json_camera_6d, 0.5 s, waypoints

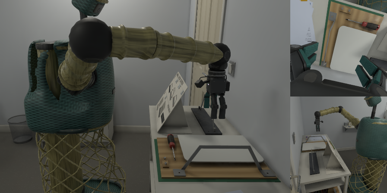R 274 66 913, 1 96 28, 4 -28 96, 112. Base. Camera 568, 1 -95 -30
{"arm": {"position": [0.274, 0.066, 0.913], "rotation": [-0.999, -0.003, 0.037, 0.036, -0.277, 0.960], "gripper": 0.112}, "base": [0.000, 0.000, 0.000]}

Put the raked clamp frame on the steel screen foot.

{"arm": {"position": [0.248, 0.116, 0.871], "rotation": [-1.000, -0.016, 0.000, 0.004, -0.297, 0.955], "gripper": 0.112}, "base": [0.000, 0.000, 0.000]}
